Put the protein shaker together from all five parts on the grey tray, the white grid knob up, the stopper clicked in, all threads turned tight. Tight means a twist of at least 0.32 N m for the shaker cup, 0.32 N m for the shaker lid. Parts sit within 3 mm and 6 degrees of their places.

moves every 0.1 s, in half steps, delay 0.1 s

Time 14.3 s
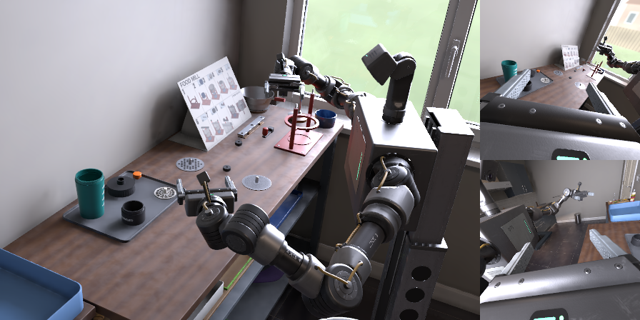C529 R551672681493507400400501507110e615700768 L488677542482507598598497518110e561698469

hold
R500496500 L500496500
R500486500e500486500 L500484500e500486500
R500470500e500470500 L500470500e500470500
R500454500e500456500 L502454500e500456500
R502444500e496450499 L502444500e498450502
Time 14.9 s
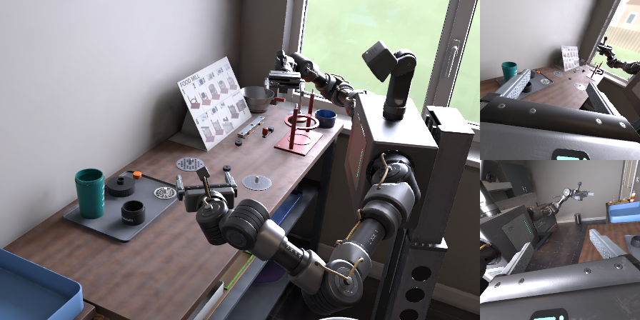C529 R551668681493507400400501507110e615698768 L488673542482507598598497518110e560695469

R502444500e498450500 L502444500e498448502
R500446500e498450500 L500448500e500448500
R500450500e500450500 L500450500e500450500
R500450500e500450500 L500450500e500450500
R500452500e500450500 L500450500e500450500
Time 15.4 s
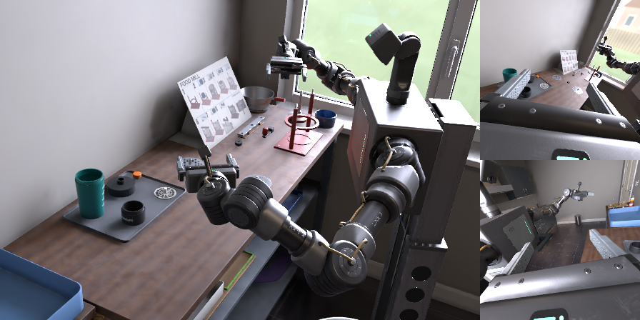C529 R551656681493507400400501507110e615685768 L488661542483507598598497518110e560683469

R500452500e500450500 L500450500e500450500
R500452500e502452500 L500452500e500452500
R500456500e502454500 L500456500e502454500
R500464498e504456501 L500466500e504458499
R500480498e504472501 L500480500e504474501
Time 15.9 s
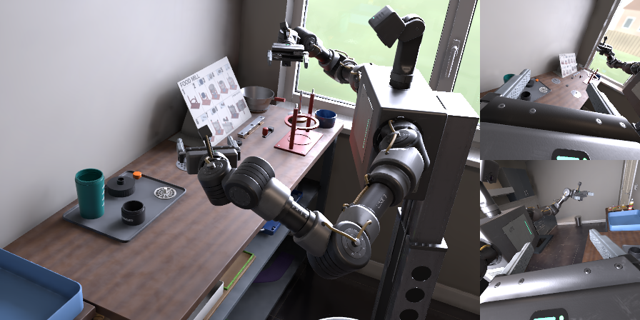C529 R551643681493507400400501507110e615673768 L488648542482507598598497518110e560671469

hold
hold
hold
R500498502 L500498500
hold
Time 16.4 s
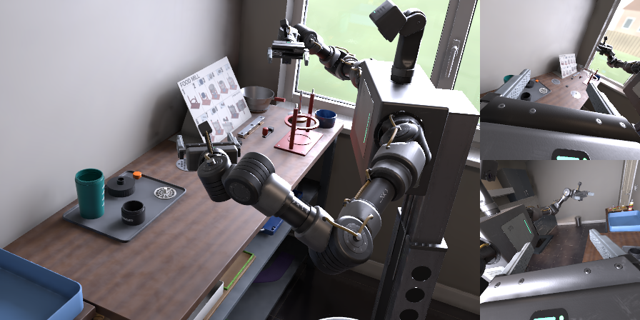C529 R551642681493507400400501507110e615670768 L488647542482507598598497518110e560668469

B500500501
B501500505
B501500514
B502500524
R499500496 L501500496 B504500534
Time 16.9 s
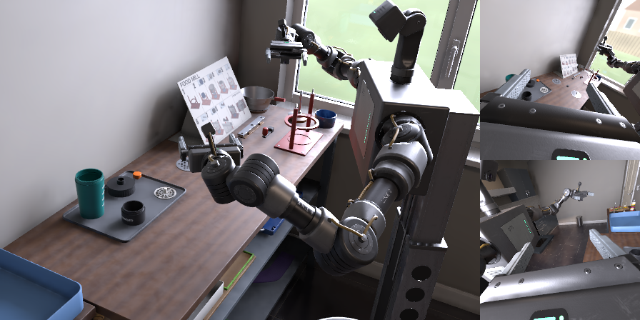C529 R549642679496507400400501504110e612670768 L489646538480507598598497520110e563668468

B505500543
B505500550
L500500498 B506500557
B507500563
R500498498 L502500498 B507500569
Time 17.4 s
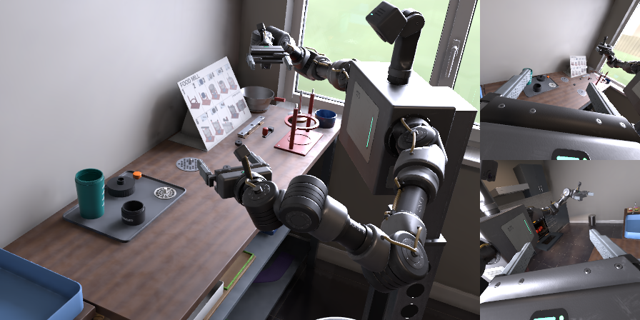C529 R535642662514507401401501486110e583670762 L502646512462507592593497538110e585667457

B507501574
L503500496 B508501578
B509501580
B509501582
B508501582
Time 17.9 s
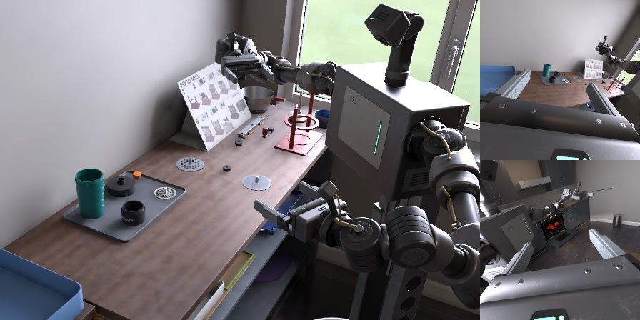C529 R520642631542507409409501458110e539670741 L531646478438507578578497563110e625667449

B508501580
B508501577
B508501576
B508501571
B507501566
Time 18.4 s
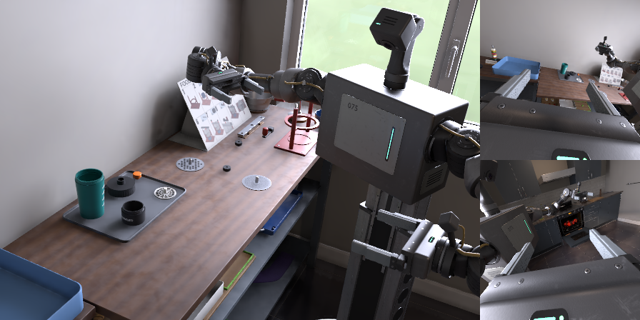C529 R514642596566507426425501433110e500670706 L570646453418507556556497583110e669667453

B506500560
L500498502 B506500553
B505500545
L496498501 B504500537
R498500502 L496500501 B503500528
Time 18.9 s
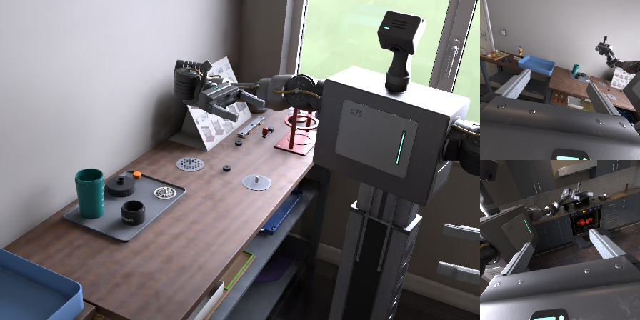C529 R517641571580507441440501420110e479670674 L600646442408507538538497592110e698667464

B502500518
R499500504 B501500508
L497498504 B504500502
R499500504 B514500500
B528500500
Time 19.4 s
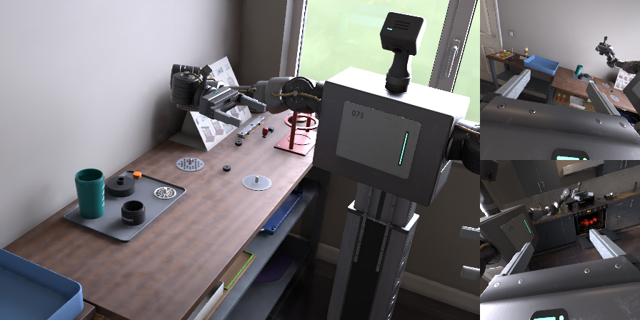C529 R518641566583507444444501417110e474670665 L606646441406507534534498594110e705667467

B541500500
L490510484 B551500499
B559500499
B562500499
B562500500
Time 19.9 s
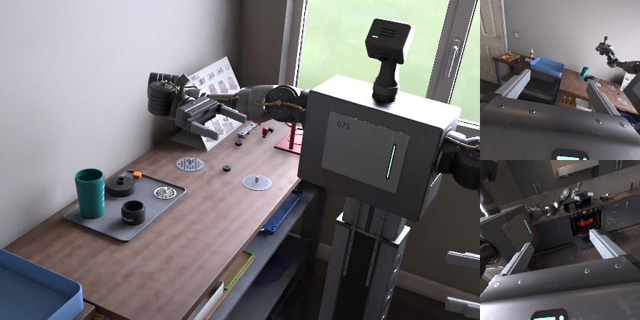C529 R502642544583507444444501417110e461670646 L591647419406507534534497594110e692668449

B560500500
B553500500
B546500500
B535500500
B521500500
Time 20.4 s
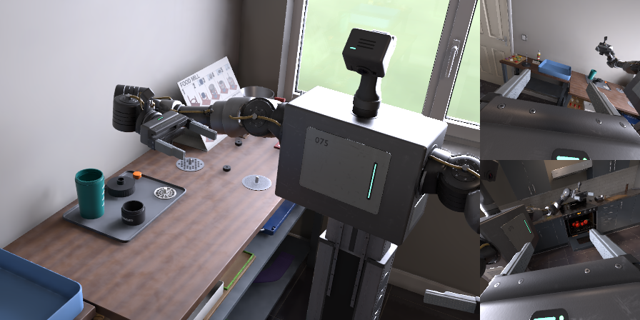C529 R485642520583507444444501417110e444670621 L574647395406507534534497594110e675668424

hold
B500500495
B499500487
B500500476
B500500467
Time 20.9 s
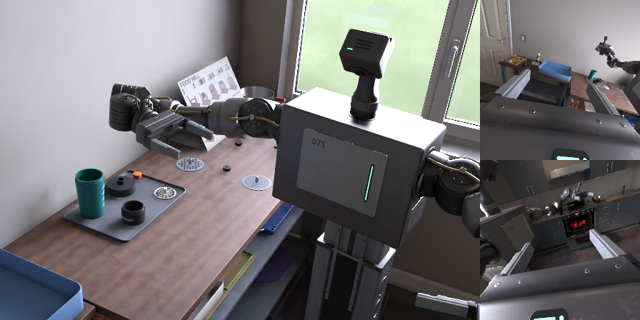C529 R484641521581507442442500418110e442670619 L569646394407507537536498593110e669667418

R492502497 L490502496 B500500458
R497500504 B500500451
B500500443
L501498504 B500500437
R500500502 B500500432
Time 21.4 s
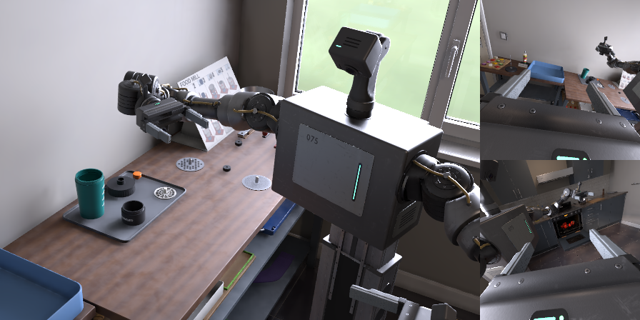C529 R478641541570507429428501430110e454670643 L539646400415507553553498585110e645668406

B500500427
B500500423
L500500502 B500500420
B500500419
R502500502 B500500418
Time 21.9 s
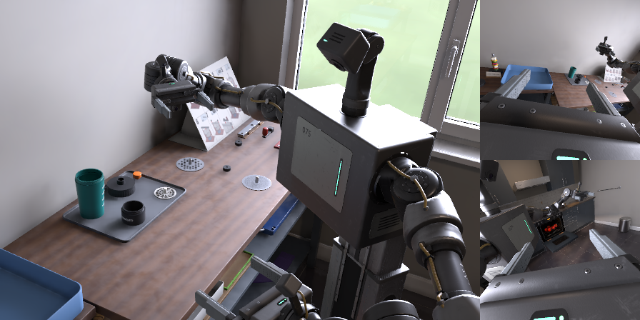C529 R479642572547507412412501453110e484670676 L497646420434507574574497567110e602668396

B500500418
B500500420
B500500423
L502498500 B500500428
B500500433
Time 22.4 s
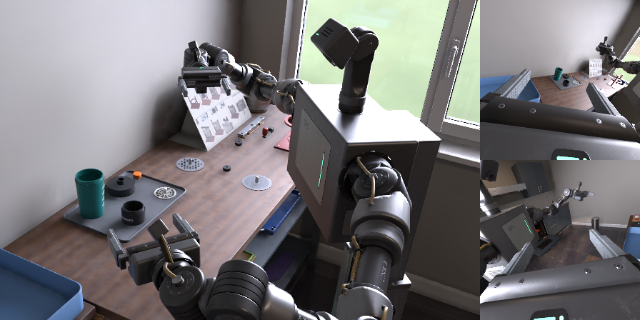C529 R489642604518507402402501482110e525670702 L461647453459507591591497542110e554668399

B500500439
B500500445
B500500453
R500500498 B500500461
L503500496 B500500470
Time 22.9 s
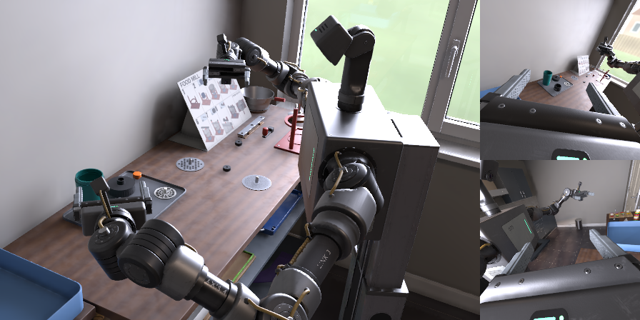C529 R501642623498507400400501502110e559670712 L443646481478507597598497522110e521668411

R498498498 B500500479
R499498496 B500500488
L501500496
hold
hold
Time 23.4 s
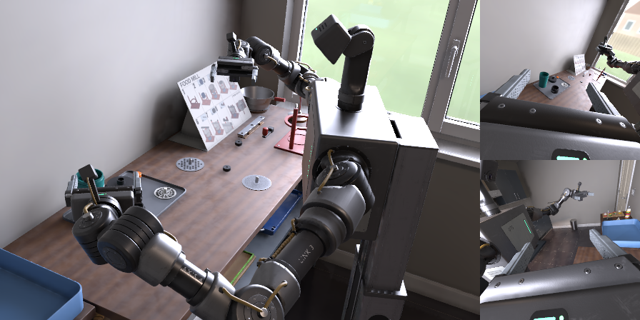C529 R505641628492507401400501508110e570670714 L439646489484507598599497516110e511668415

hold
hold
R493510505502504500500
R484522510504508499500
R469542519508516499500
R453560527512522500500
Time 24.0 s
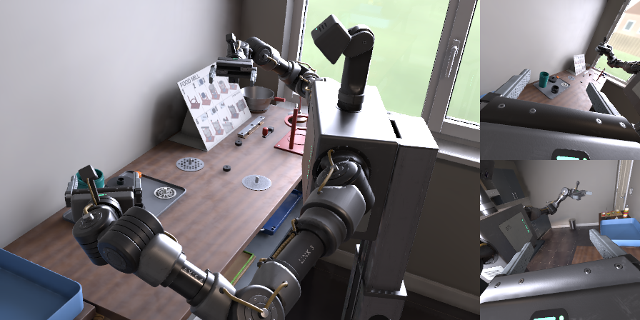C529 R503643628490508401401501510110e571669714 L439646489484507598599497517110e511668415

R440580537514530498500
R430590544517534495500
R428596546519536493500
R426598547519538493500
R428598548519538493500
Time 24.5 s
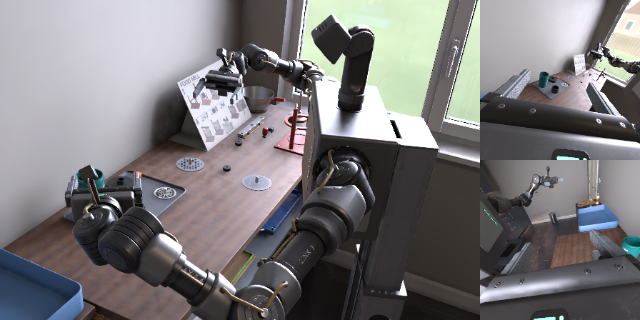C529 R489662637467521408406501534110e575666715 L440646489484507598599497517110e511668415

R428598550518538491500
R428596550518538491500
R428596550516538488500
R428596548516538488500
R430598550516538488500
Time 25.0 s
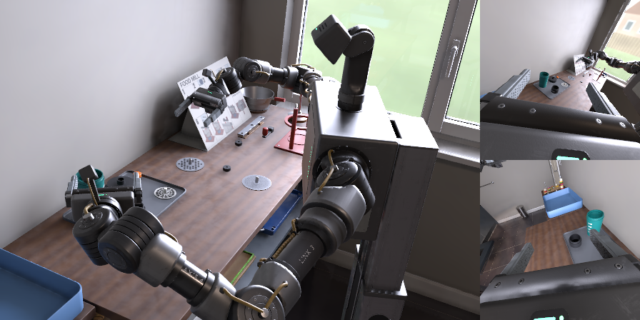C529 R471686649443536426421501561110e573671714 L439646489484507598599497517110e511668415

R430596550514538486500
R432596550512538486500
R432596550513538484500
R432596550511538483500
R432594550511538483500
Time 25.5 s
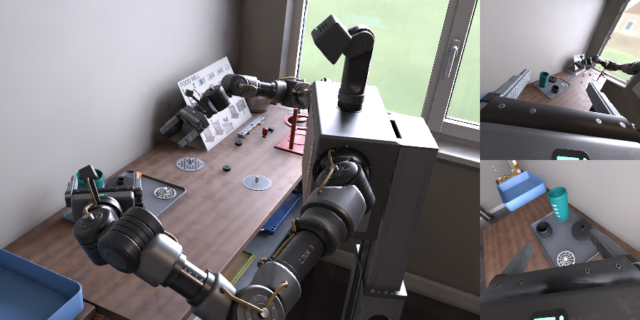C529 R454710662429551452444500583110e564683709 L439646489484507598599497517110e511667415

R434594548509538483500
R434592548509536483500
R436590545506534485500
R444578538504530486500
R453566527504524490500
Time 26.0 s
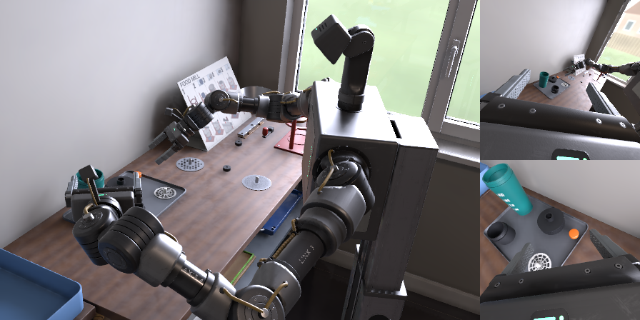C529 R438734674427564477471500596110e550694701 L439646489484507598599497517110e511667415

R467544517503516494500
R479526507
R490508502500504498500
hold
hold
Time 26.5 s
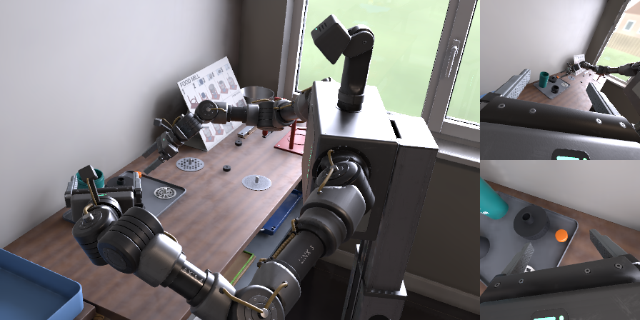C529 R431744678428568487482500598110e543698695 L439646489484507598599497517110e511667415

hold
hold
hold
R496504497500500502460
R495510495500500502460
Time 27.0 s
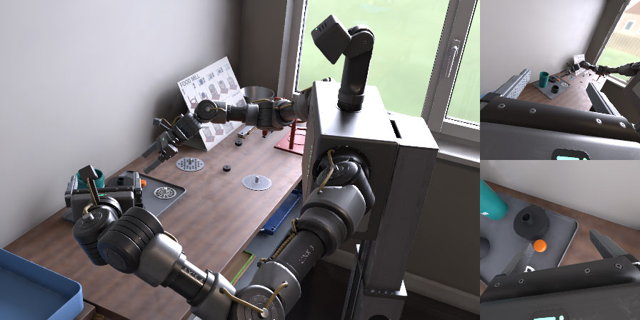C529 R431744678428569487483500598110e543698695 L439646489484507598599497517110e511668415

R491518493500500500460
R485524490500500500460
R479530489500500500462
R479534489
R481530493
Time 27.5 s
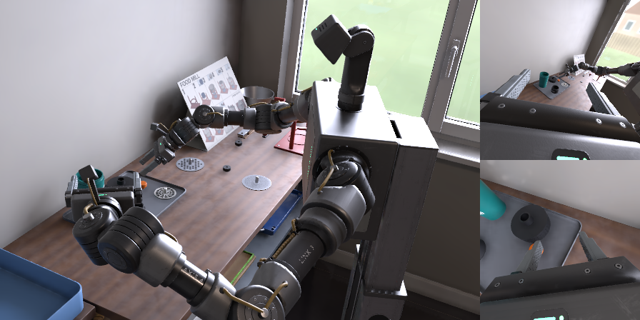C529 R428749676428568487482500598064e540700692 L439646489484507598599497517110e511668415

R483524493
R486516498
R492510499
R496504499
hold
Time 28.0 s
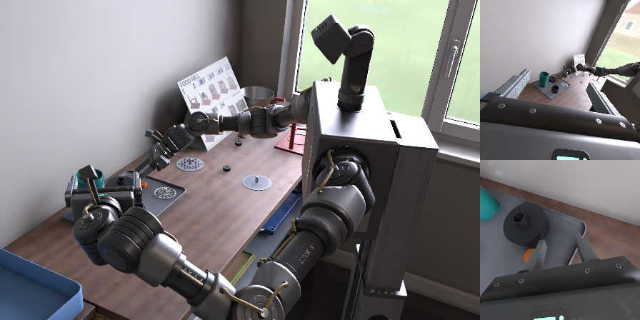C529 R424754675428568487482500598055e537702689 L439646489484507598599497517110e511667415

hold
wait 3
R502500502
hold
hold
hold
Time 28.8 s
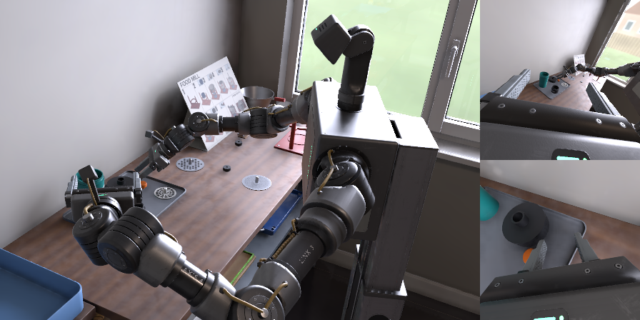C529 R424754675428568487482500598055e537703689 L439646489484507598599497517110e511668415

R502490498
R505480497
R516466488500498500500e513496510
R528458478500496498500
R546456465500492498500
R555458456500490498500
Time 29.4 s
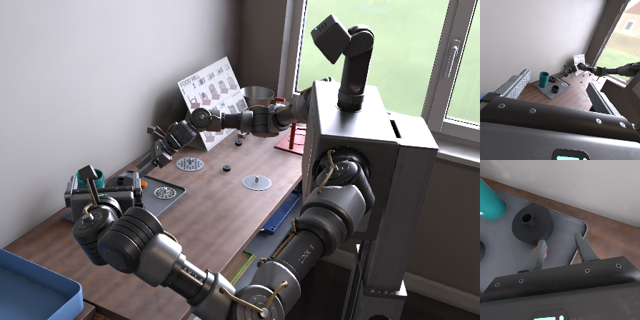C529 R427749673429569486481500598055e539702691 L439646489484507598599497517110e511667415

R556474454500490498500
R542486462500492498500
R524500475
R508504487
R501506494
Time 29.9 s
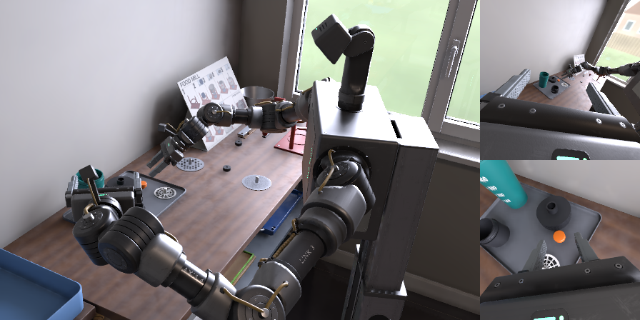C529 R438743664430570483475499597055e546700695 L440646489484507598599497517110e511667415

hold
R500500498
hold
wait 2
R496504499
R494508499
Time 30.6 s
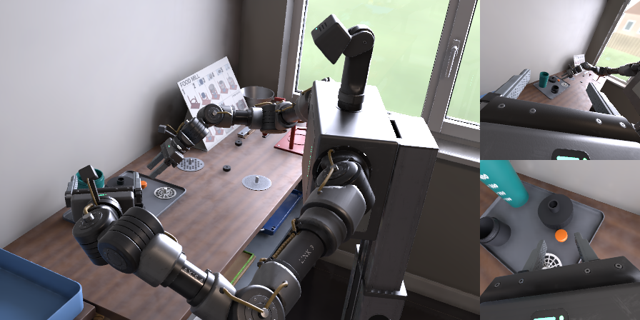C529 R438744663431570482475500597055e546700695 L439646489484507598599497517110e511667415

R488518496
R483526495
R477532494
R475534494
R479530495500500500500
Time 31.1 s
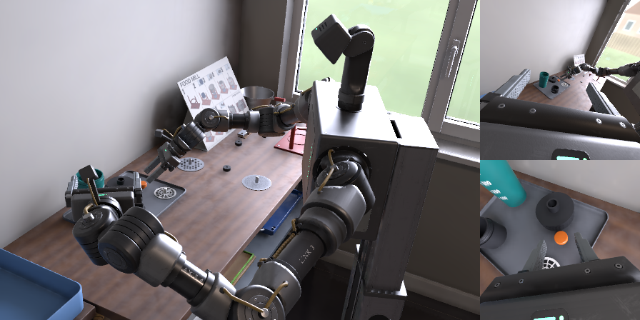C529 R435748662431570482475500597055e543703692 L439646489484507598599497517110e511667415

R483526495
R488518496
R492512497
hold
hold
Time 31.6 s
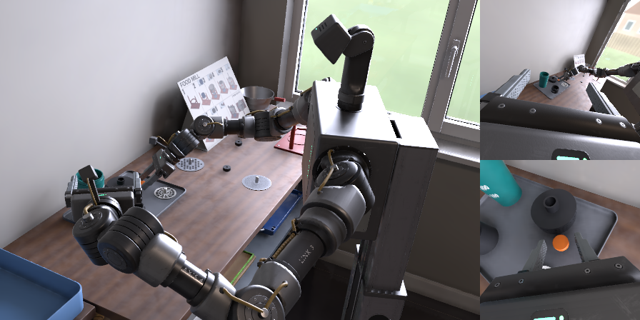C529 R431754661431570482475500597055e540705688 L439646489484507598599497517110e511667415

hold
R500500500500500500460
R500500500500500500460
R500500500500500500460
R500498500500500500460
R500498500500500500470
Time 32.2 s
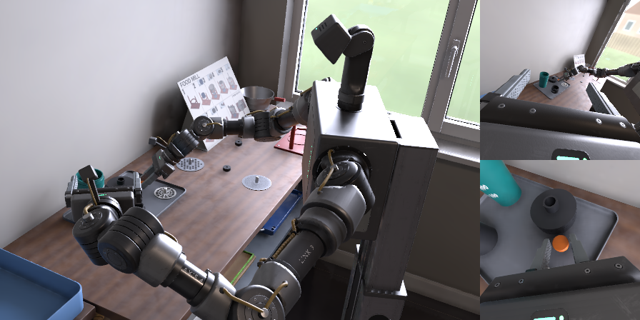C529 R430754661431570482475500597030e540705688 L439646489484507598599497517110e511667415

hold
R500496500
R500488500
R500472500
R496452499
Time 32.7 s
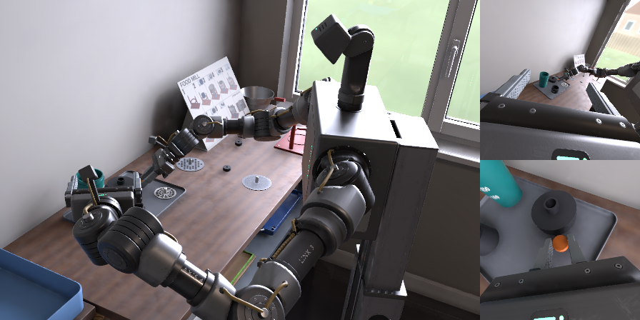C529 R430753661431570482475500597029e540705688 L439646489484507598599497517110e511667415

R484438496
R465438489500502500500
R446452482500506500500
R429474477500510500500e434496457
R430492479500514500500e439504452
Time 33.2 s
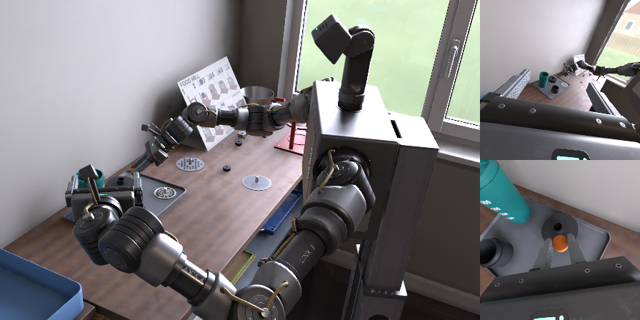C529 R423740658430570484477500597029e533700688 L440646489484507598599498517110e511667415

R444506485500514500500
R465510491500512500500
R484510496
R496506499
hold
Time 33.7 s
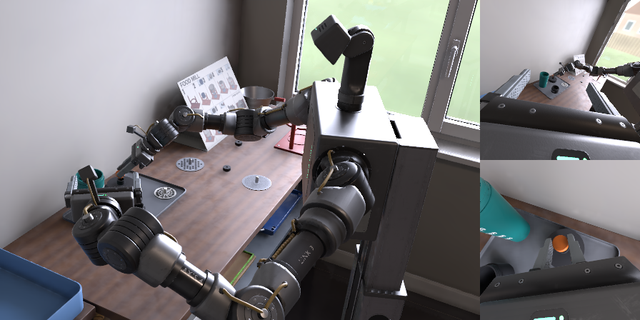C529 R412741656429570490486500599029e523701679 L439646489484507598599497517110e511668415

R500502500
hold
hold
R502500500
hold
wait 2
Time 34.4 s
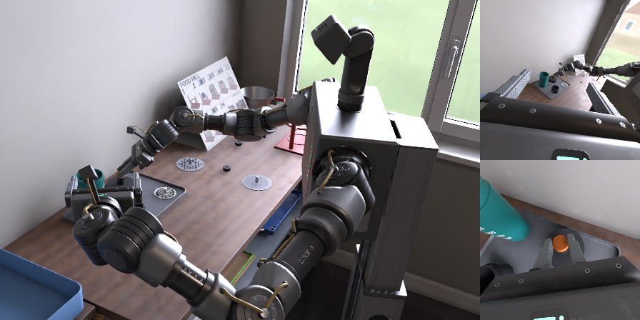C529 R413742656429570489485500599029e523701679 L439646489484507598599497517110e511668415

R500502500
R502506500
R502508500
R502510500
R500508500
R500510500
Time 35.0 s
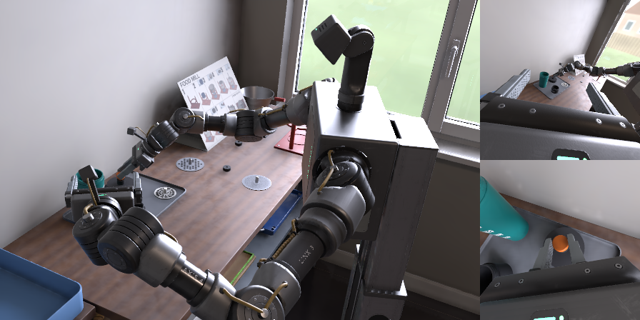C529 R413743656429570489485500599029e523702679 L439646489484507598599497517110e511668415

hold
hold
hold
R502506500
R502512500
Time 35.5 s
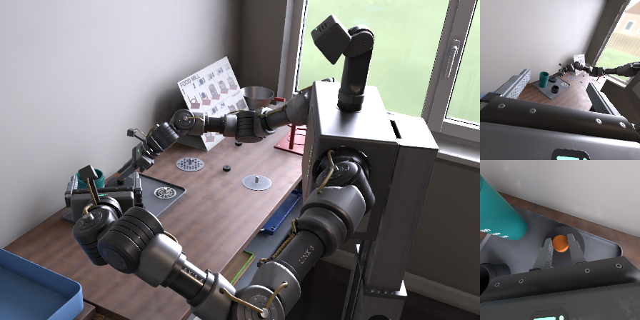C529 R413745656429570489485500599029e523702679 L439646489484507598599497517110e511668415

R500516500
R500520500
R502526500
R502530500
R500528500501500496500
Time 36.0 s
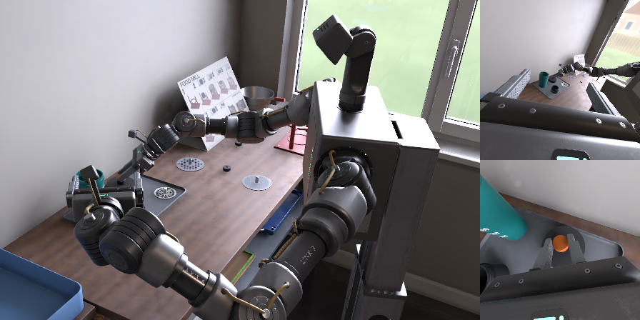C529 R413745656428568490486500599029e524703679 L440646488484507598599498517110e511668415

hold
R500520500
R500512500
R500504500
R500496500
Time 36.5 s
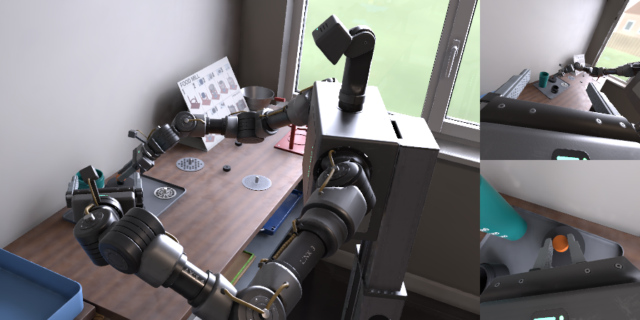C529 R413745656428569490486500599029e524703679 L440646489484507598599498517110e511668415

R500490500
R500486500
R502488500
hold
R500498500
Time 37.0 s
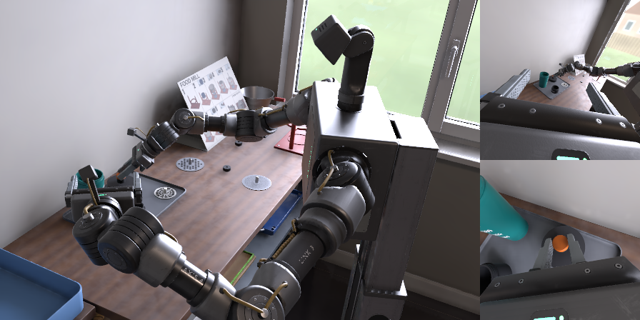C529 R413743655429570490486500599029e523702679 L439646489484507598599497517110e511668415

hold
hold
hold
R500504500
R500508500
R502512500
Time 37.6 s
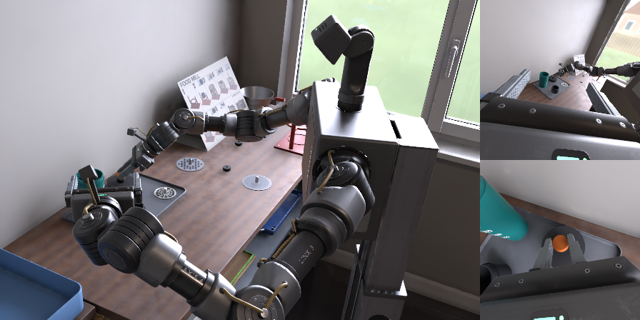C529 R413744656429570490486500599029e523702679 L439646489484507598599497517110e511668415

R502508500
hold
hold
R500502500500500500540 L500508510500498500492
R500502500500500500540 L501518522498498500500
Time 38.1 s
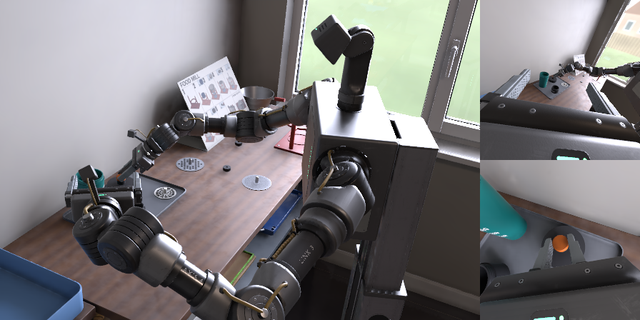C529 R413745656429570490486500599029e524702679 L439646489484507598599497517110e511668415

R500500500500500500540 L501536545496494499500
R500496500500500500540 L500552563494492499500
R500488498500500500540 L502568581492490499500
R499476496500500500539 L500576593492488499500
R496456485 L501580597490488498500
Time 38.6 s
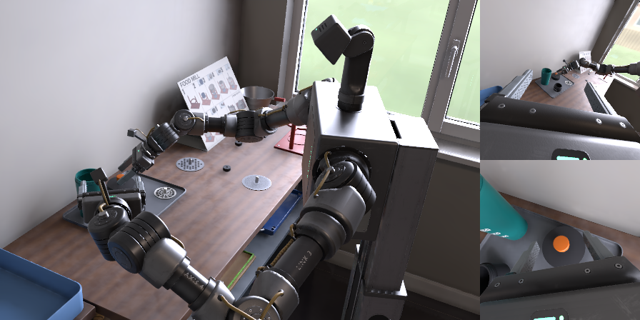C529 R413745655429570490486500599086e523702679 L439656501479511597598498522102e511675418

R492438472500498502500 L501582599490486498500
R487418455499496504500e472480488 L501582597490486498500
R483410443499496504500e461478478 L501584597492486499500
R479410426499496504500 L501582597490488496500
R476424417500496502500 L501582597490488496500
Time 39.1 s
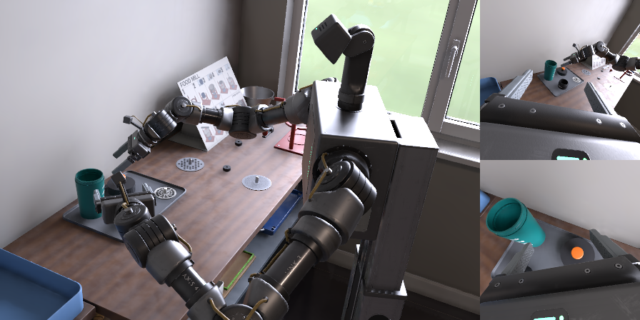C529 R410726646428568488484500599110e518698677 L440678527467519593594499534102e508689427

R474442409 L501580597490488496500
R472456405500498500500 L503582600492488497500
R475474413 L501582597492486497500
R476488432500498502500 L501582597490486496500
R482498457 L501582597490486496500
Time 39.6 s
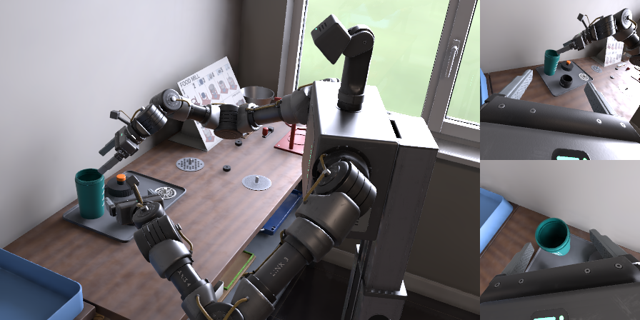C529 R404715625427567487482500598110e505692666 L440698551459527587590498543102e503703443

R489504478 L503580600490488496500
L503582600490488496500e507560598
R498502498 L503582598490488496500e513558599
L501582595492486497500
L501582595493486495500
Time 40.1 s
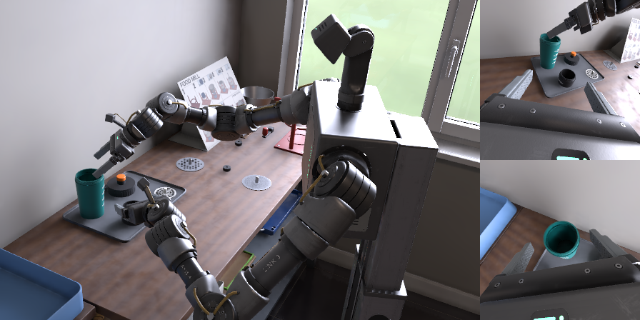C529 R402715620427567486481500598110e503692662 L440718576451535580585500552102e503717466

L502580593493488495500
L500576591492488497500
L496570578492490497500
L494558562494492497500
L492538537
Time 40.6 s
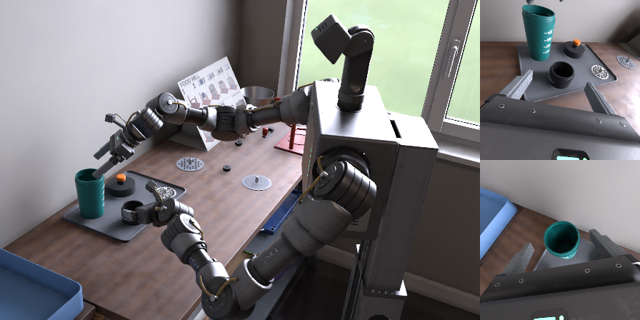C529 R402715620427567486481500598110e503692662 L440737598445542573580500560102e507725489

L493522521
L495510507500498500500
hold
hold
L500500500
